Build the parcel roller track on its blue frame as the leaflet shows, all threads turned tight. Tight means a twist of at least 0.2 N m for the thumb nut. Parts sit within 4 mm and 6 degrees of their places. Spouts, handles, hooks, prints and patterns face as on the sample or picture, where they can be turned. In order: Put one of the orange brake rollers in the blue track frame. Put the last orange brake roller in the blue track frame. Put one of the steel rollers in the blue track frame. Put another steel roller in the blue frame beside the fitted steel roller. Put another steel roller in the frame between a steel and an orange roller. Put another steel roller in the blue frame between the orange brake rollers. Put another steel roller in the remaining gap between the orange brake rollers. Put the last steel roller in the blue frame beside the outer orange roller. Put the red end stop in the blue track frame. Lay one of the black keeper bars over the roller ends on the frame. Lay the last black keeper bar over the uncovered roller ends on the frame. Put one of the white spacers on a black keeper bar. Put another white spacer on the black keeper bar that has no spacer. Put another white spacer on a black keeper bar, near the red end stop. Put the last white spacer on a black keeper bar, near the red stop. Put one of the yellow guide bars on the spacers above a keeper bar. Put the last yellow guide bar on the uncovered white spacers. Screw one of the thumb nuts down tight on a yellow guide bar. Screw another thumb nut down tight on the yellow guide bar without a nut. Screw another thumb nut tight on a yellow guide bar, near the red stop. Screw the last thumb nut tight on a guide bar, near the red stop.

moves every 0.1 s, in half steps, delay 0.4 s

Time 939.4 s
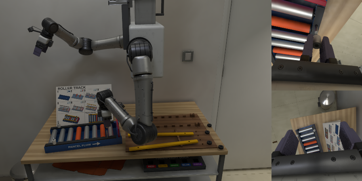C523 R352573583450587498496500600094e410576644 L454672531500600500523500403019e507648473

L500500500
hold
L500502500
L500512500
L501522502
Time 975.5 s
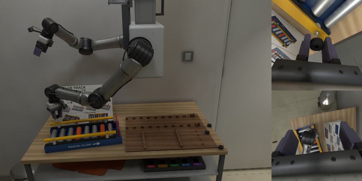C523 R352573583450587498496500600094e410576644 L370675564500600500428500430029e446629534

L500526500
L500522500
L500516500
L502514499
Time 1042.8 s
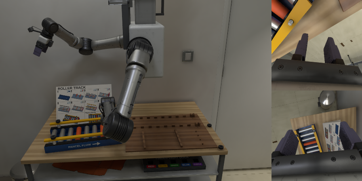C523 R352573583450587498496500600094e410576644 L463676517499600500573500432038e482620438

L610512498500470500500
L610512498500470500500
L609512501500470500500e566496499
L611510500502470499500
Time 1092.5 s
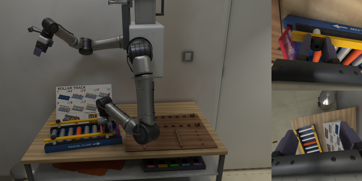C523 R352573583450587498496500600094e410576644 L453682531500600500401500483027e509648472

L500500500500606500500
L500500500500606500500
L500500500500608500500
L500500500500608500500e442466480
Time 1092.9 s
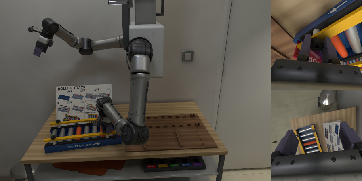C523 R352573583450587498496500600094e410576644 L453682531500600500425500566027e495642461

L500500500500606500500
L500500500500606500500
L500500500500606500500
L500500500500606500500
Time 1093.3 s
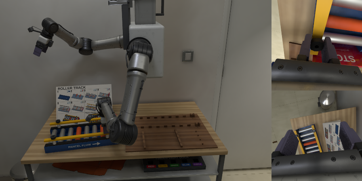C523 R352573583450587498496500600094e410576644 L453682531500600500495500600027e483636455

L500500500500606500500e448468495
L500500500500606500500
L500500500500606500500
L500500500500606500500
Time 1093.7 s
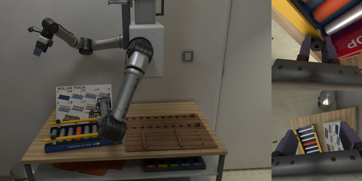C523 R352573583450587498496500600094e410576644 L453682531500600500561500579027e472629452

L500500500500606500500
L500500500500606500500
L500500500500608500500e450462509
L500500500500608500500
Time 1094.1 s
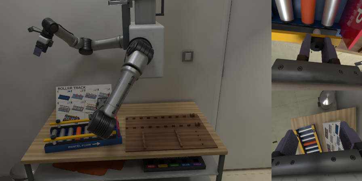C523 R352573583450587498496500600094e410576644 L453682531500600500600500502027e461622451

L500500500500606500500
L500500500500606500500
L500500500500606500500
L500500500500606500500
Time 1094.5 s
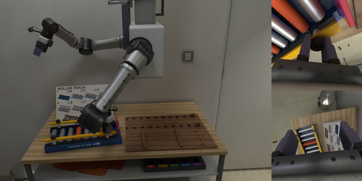C523 R352573583450587498496500600094e410576644 L453682531500600500571500429027e451615453

L500500500500606500500
L500500500500606500500e460464527
L500500500500608500500e474476518
L500500500500608500500e485486513
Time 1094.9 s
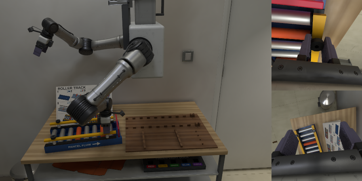C523 R352573583450587498496500600094e410576644 L453683531500600500499500400027e441607456

L500500500500606500500
L500500500500606500500
L500500500500600500510
L500500500500562500500
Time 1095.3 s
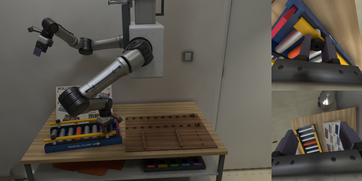C523 R352573583450587498496500600094e410576644 L453683531500600500427500431027e433600461

L500500500500522500500
Le503504497
L500500500500492500500
L500500500500456500500
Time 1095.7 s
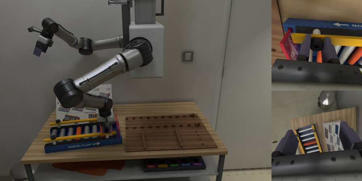C523 R352573583450587498496500600094e410576644 L453683531500600500400500494027e426592468

L499500502500418500500
L500500500500400500500
L500500500500398500500
L500500500501398502500
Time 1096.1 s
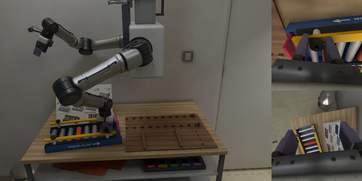C523 R352573583450587498496500600094e410576644 L453683531500600500401500510037e425591469

L500500500501398502500
L502500499500396500500
L500500500500398500500
L500500500500398500500
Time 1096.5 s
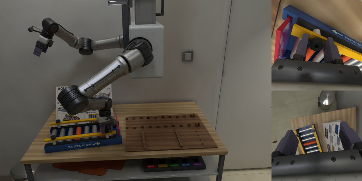C523 R352573583450587498496500600094e410576644 L453682531501600500416501446037e434600461

L500500500500398500500
L500502500500396500500
L500502500500398500500
L500500500500398500500
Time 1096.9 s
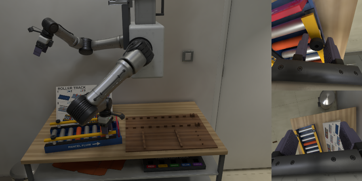C523 R352573583450587498496500600094e410576644 L453682531500600500478500402037e444609455

L500500500500398500500
L501500502500396500500
L500500500500398500500
L500500500498398501500
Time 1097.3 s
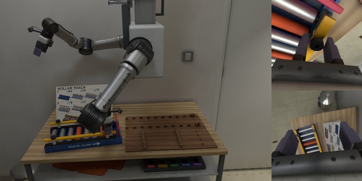C523 R352573583450587498496500600094e410576644 L453683531500600500552500415037e454617452

L500500500498398501500
L501500502500396500500
L500500500500396500500
L500500500500398500500e544526508
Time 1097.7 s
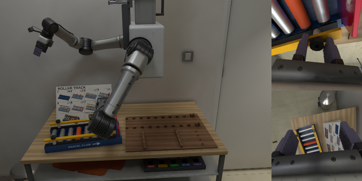C523 R352573583450587498496500600094e410576644 L453682531500600500594500467037e464624451

L500500500501398502500
L500500500500398500500
L502502499500398500500
L501502502500398500500
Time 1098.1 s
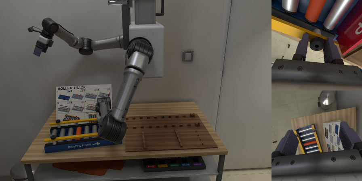C523 R352573583450587498496500600094e410576644 L453682531501600500586500551037e474630453

L501500502500396500500e549528525
L500500500500398500500
L500500500498398501486
L500500500498398501500
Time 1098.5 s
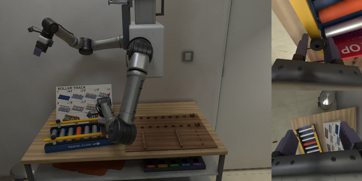C523 R352573583450587498496500600094e410576644 L453682531500600500527500596037e485636456

L501500502500404500500
L500500500500440500500
hold
hold
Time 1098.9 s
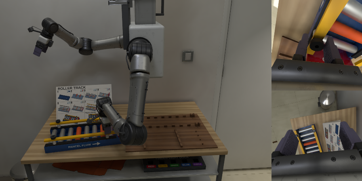C523 R352573583450587498496500600094e410576644 L453682531500600500452500588037e496643462

hold
hold
hold
L499500498501542502500
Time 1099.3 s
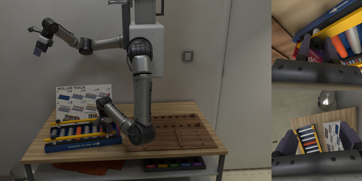C523 R352573583450587498496500600094e410576644 L453682531501600500418500557029e504646468

L498500499501586502500e445476456
L498500499500602500500
L498500501500604500500
L498500501501604502500
L498500501501604502500
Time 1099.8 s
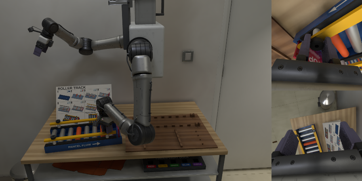C523 R352573583450587498496500600094e410576644 L453682531500600500425500566028e503645467

L498500501500604500500e440466474
L498500501500604500500
L498500501500604500500
L498500501500604500500
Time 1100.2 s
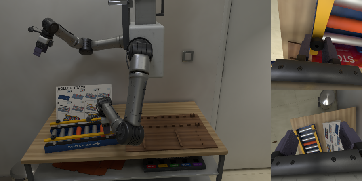C523 R352573583450587498496500600094e410576644 L454683531500600500492500600028e490640458

L498500501500604500500
L498500501500604500500
L499500502500604500500
L499500502500604500500
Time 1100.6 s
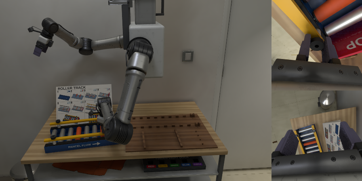C523 R352573583450587498496500600094e410576644 L453683531500600500564500577028e478633454

L501500502500604500500e449466496
L501500502500604500500
L501500502500604500500
L501500502500604500500
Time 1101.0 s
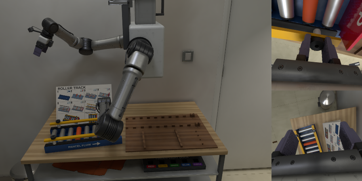C523 R352573583450587498496500600094e410576644 L453683531500600499599500510028e468627452

L501500502500602500500
L501500502500602500500
L501500502500604500500
L500500500500604500500
